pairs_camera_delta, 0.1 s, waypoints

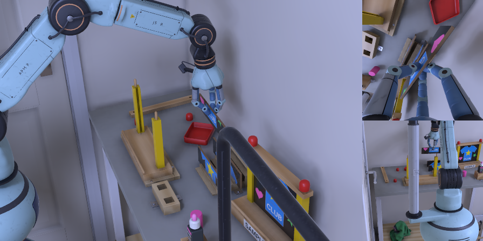R 89 -33 1746, 15 82 55, 93 -30 20, 0, tips 0 -13 146, 4 3 146, -5 3 145. Base. Camera 1100, -5 -85 -53

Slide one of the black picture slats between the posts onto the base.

position x=-69 y=-44 z=+1 rotation rx=-0.9 ry=-1.6 rz=+2.6 grip=+27 thumb thumb_x=+0 thumb_y=+25 thumb_z=-15 index index_x=-28 index_y=-17 index_z=-26 middle middle_x=+28 middle_y=-17 middle_z=-25 | base forward=+0 left=+0 turn_left=+0.0
